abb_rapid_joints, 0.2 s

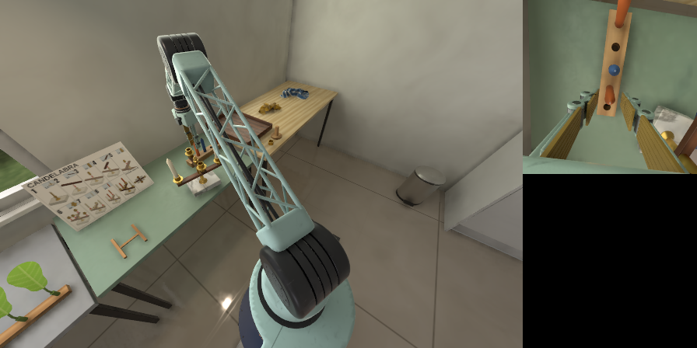R joints 20 63 62 0 55 69, 972 -352 887, -1 0 -100, -100 -1 1, 50. Torso joints 172. Base. Camera 28 146 1602, 42 -55 -72, -80 -60 0
MoveAbsJ [20.4,62.7,62.3,-0.1,55.4,69.1], vmax, fine, tool0;
g_MoveTo 49.7;
Set_torso [172.0];
Set_base [0.0,0.0,0.0];

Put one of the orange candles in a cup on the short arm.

MoveAbsJ [20.4,63.5,63.0,-0.1,53.7,69.1], vmax, fine, tool0;
Set_base [0.0,0.1,0.0];
